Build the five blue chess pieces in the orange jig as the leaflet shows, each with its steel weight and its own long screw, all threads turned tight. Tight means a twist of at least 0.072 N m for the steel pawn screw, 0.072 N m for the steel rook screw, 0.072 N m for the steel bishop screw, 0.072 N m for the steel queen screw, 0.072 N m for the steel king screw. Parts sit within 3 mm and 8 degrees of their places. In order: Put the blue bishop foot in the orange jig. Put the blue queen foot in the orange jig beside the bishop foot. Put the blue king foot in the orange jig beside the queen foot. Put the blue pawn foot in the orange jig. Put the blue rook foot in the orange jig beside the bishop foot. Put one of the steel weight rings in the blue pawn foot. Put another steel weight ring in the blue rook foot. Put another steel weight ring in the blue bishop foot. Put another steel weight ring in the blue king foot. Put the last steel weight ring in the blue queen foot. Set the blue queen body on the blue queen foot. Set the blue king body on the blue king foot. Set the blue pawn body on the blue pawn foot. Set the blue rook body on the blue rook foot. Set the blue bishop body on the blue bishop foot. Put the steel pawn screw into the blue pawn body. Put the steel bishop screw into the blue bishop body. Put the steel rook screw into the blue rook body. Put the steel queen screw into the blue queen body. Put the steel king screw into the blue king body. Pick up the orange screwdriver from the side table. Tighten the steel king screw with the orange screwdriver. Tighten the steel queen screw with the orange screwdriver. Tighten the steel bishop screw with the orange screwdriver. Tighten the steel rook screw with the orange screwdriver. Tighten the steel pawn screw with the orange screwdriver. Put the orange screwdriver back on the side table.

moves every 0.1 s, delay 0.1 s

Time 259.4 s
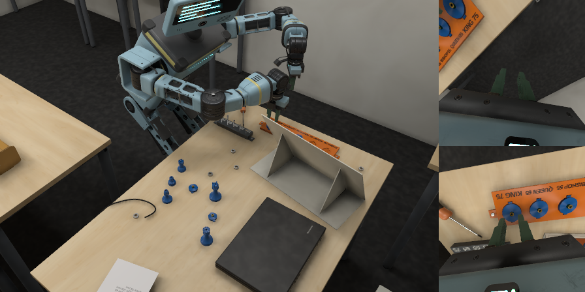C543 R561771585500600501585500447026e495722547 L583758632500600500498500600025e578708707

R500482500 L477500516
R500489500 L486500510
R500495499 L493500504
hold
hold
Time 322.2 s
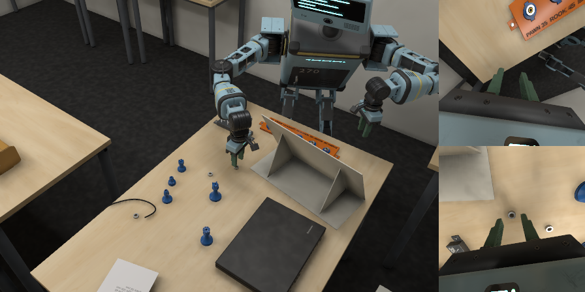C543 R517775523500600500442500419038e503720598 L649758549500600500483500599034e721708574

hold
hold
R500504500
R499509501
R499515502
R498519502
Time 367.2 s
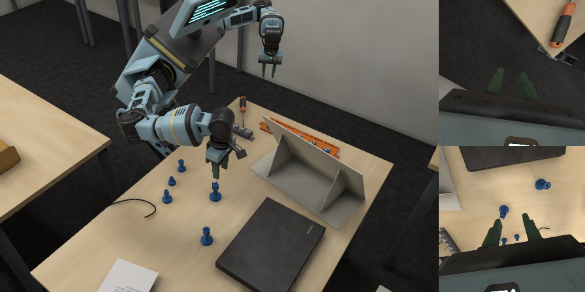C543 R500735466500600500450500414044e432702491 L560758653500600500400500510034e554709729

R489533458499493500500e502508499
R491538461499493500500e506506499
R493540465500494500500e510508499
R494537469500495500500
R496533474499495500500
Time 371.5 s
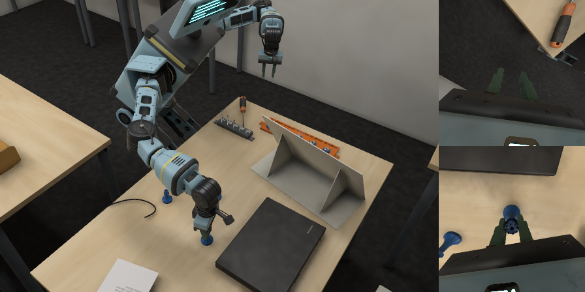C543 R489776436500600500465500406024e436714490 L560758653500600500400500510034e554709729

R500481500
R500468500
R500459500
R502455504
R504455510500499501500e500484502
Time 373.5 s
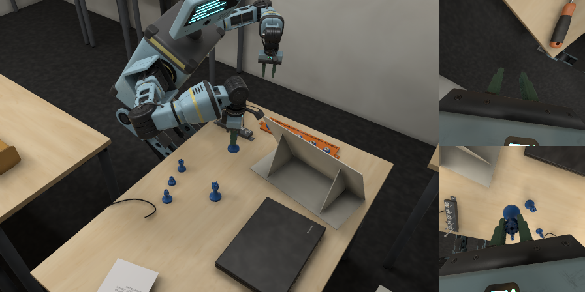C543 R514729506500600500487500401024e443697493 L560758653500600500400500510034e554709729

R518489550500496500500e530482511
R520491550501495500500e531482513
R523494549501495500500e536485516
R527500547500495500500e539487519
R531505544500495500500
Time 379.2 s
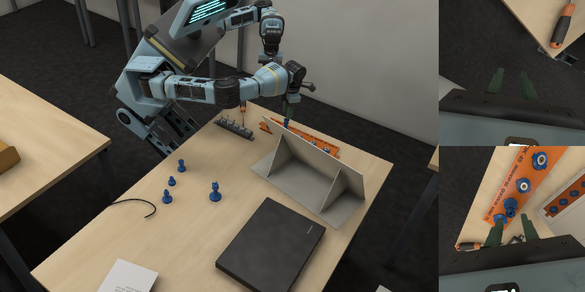C543 R574757574500600500516500401039e508702539 L560758652500600500401500511034e555709729

B487527459
B485530454
B485531452
B486529455
B488524461
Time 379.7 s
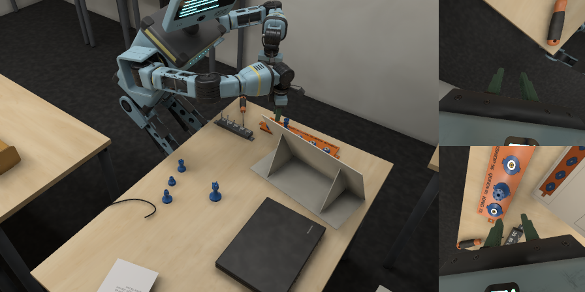C543 R561757570500600500499500400039e491702545 L560758649500600500404500528034e567709726

B491518471
B495510484
hold
hold
R493498497500500500506 B500500500
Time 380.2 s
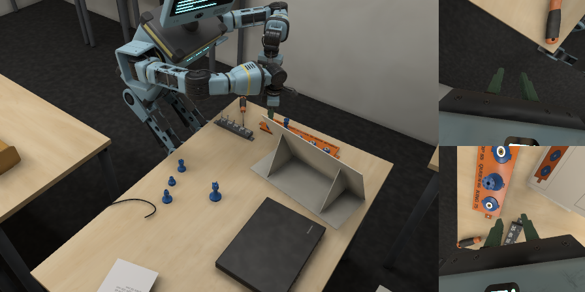C543 R555757569500600500492500400039e481702550 L560758648500600500406500535034e573709723

R485495496500501500500
R470496492500502500500
R456500487500503500500
R449502484500503500500
R447502485500503500500
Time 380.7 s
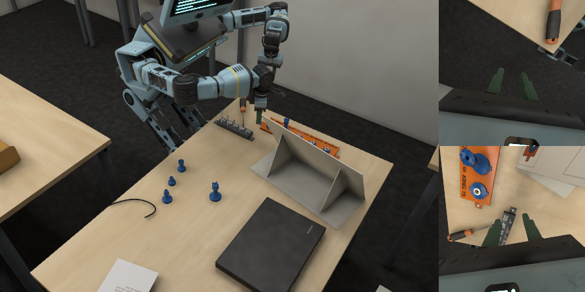C543 R539756565500600499488499401045e471700540 L560758648500600500406500535034e573709723

R447502484500504501500
R448503481501504501500e451499476
R451502475501504501500e451500480
R456501468500504501500e451504483
R465501459500504501500e456504488
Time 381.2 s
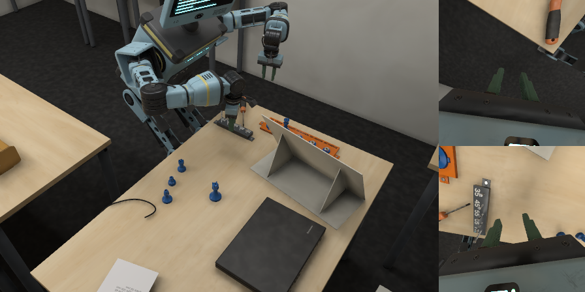C543 R511757554500600500481500402045e444699525 L560758648500600500406500535034e573709723

R475500452500504500500
R485499448500504500500
R492498447500504501500
R495499446500503501500
R497498445500503500500
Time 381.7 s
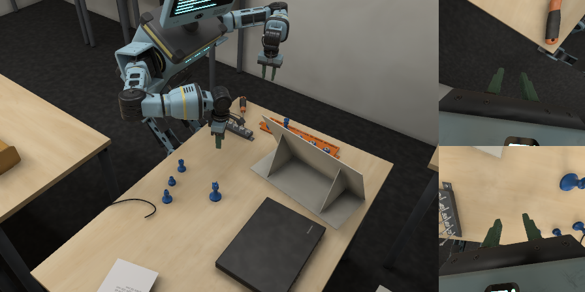C543 R501757526500600501474501403045e426703520 L560758648500600500406500535034e573709723

R498498445500503500500e500500500
R498499445499503500500e504497501
R498498446499504500500e510501500
R498499447499504500500e513502501
R499505454499503500500
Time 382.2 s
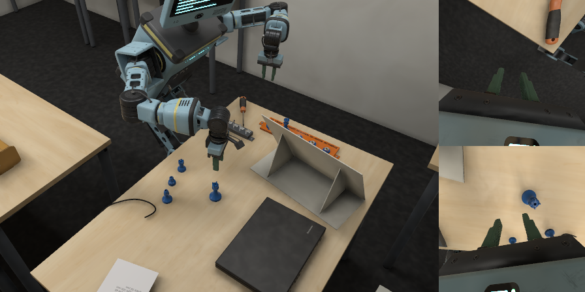C543 R499756496500600501468501405045e426704520 L560758648500600500406500535034e573709723

R499512463
R501514479500501500500
R501513492
R501508499
R500502500499500500500
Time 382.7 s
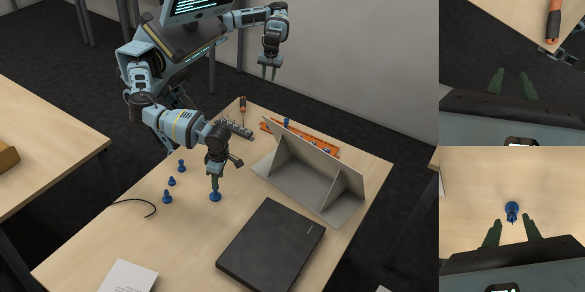C543 R498762483500600501465501406045e433706521 L560758648500600500406500535034e573709723

hold
hold
hold
R498503502
R496507504
R496513503
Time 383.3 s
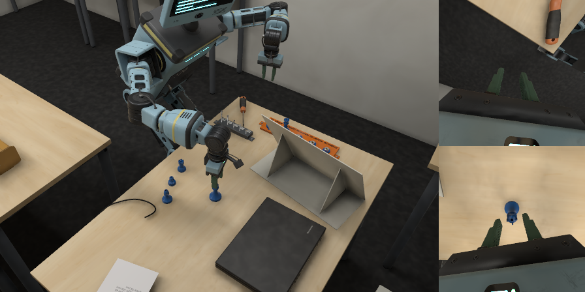C543 R497763483500600500465500406045e432707521 L560758648500600500406500535034e573709723

R497519502
R498521501
R500518501
R500513501
R500508500
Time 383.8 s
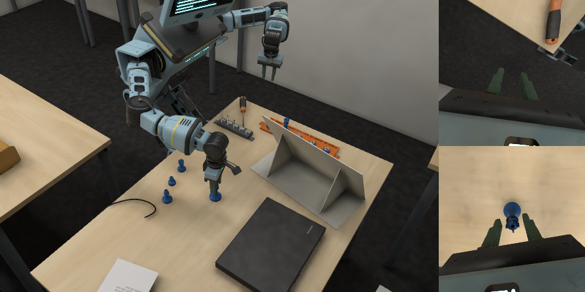C543 R496772484500600500465500406045e430711520 L560758648500600500406500535034e573709723

R500504500
hold
hold
R500500500500500500460
R500500500500500500460
R500500500500500500460
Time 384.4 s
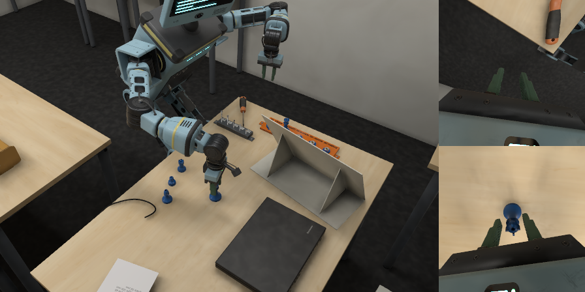C543 R497774484500600500465500406043e430712520 L560758648500600500406500535034e573709723

R500500500500500500472
hold
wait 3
R500491500
R500481501
R501469507500498500500
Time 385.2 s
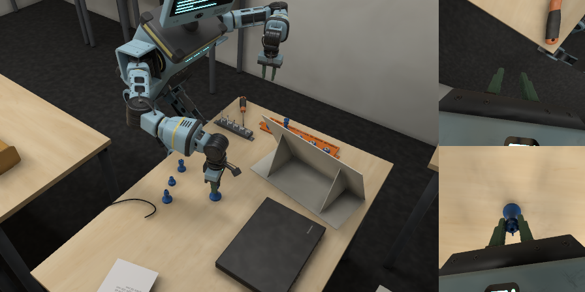C543 R497772484500600500465500406025e430711520 L560758648500600500406500535034e573709723

R502463517500495500500
R502469532500490500500
R502480545500487500500e488488500
R503487551500485500500e491491500
R504490554501484500500e493492501
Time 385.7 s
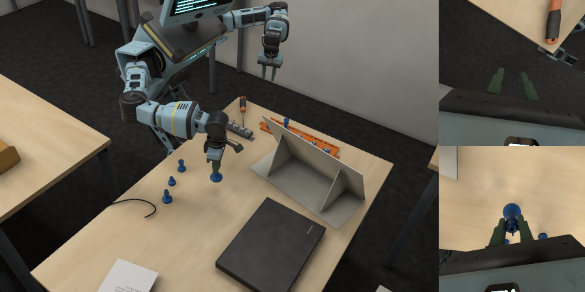C543 R498757497500600500478500402025e425704520 L560758648500600500406500535034e573709723

R504493555501484501500e498494501
R504492555501484501500
R504492555501484500500
R505494555501484500500
R508494554501484500500
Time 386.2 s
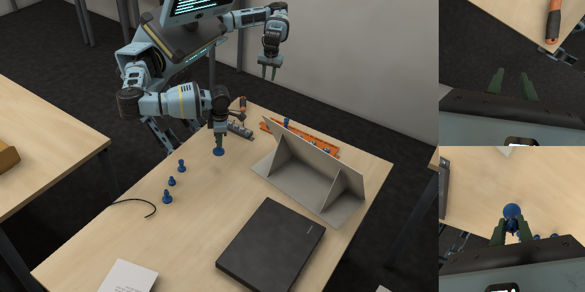C543 R500752527500600500509500400025e425701521 L560758648500600500406500535034e573709723

R513495554501483500500
R520497551501483500500e534491508
R527500547500482500500e541492511
R534503542500482500500e545496514
R540505536501483500500e548499518
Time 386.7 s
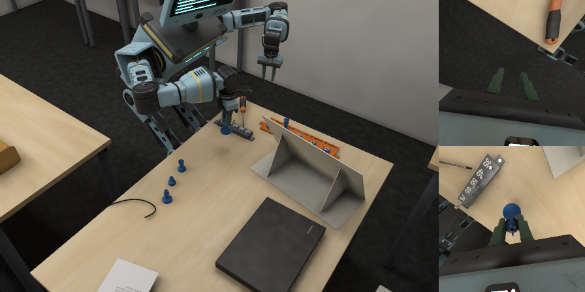C543 R509750556500600500541500409025e440697524 L560758648500600500406500535034e573709723

R545507531501484500500e549502522
R547508528500484499500
R547509527500484499500
R548508526500484499500
R548509526500484500500
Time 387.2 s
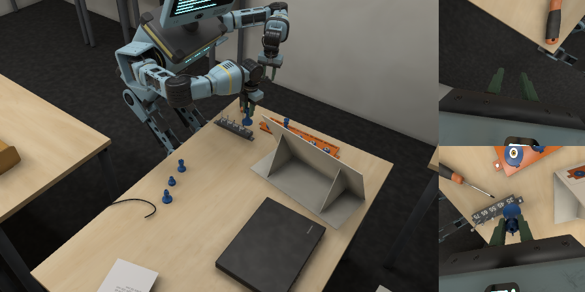C543 R534754573499600500567500426025e467699537 L560758648500600500406500535034e573709723

R547510526500485500500
R542511522500487499500
R535512518500489499500
R521513510500493499500
R508513503
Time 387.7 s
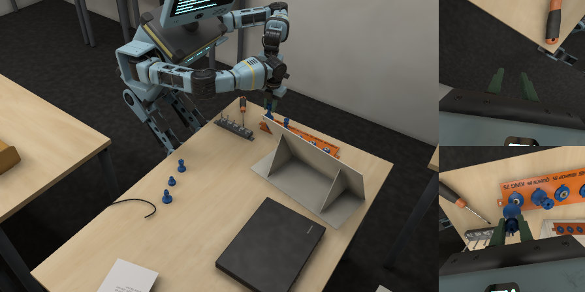C543 R557759586499600500584501446025e487705558 L560758648500600500406500535034e573709723

R501508499
hold
hold
hold
hold
hold
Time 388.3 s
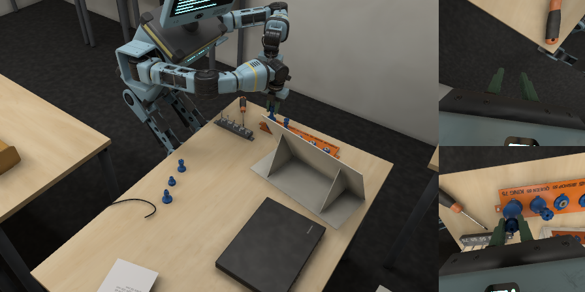C543 R559763587500600500586500448025e489707559 L560758648500600500406500535034e573709723

hold
R503504498
R505508496
R504510497500499500500
R502509498
R500509499
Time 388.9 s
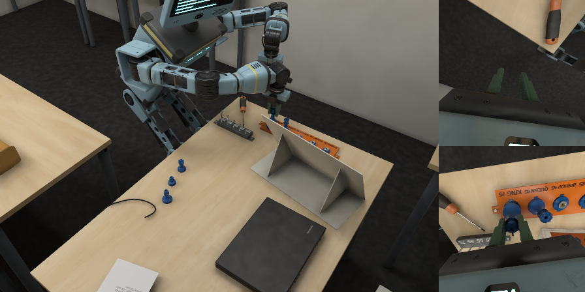C543 R561766585500600500586500449025e489709560 L560758648500600500406500535034e573709723

R500508500
R500507500
R500505500
hold
hold
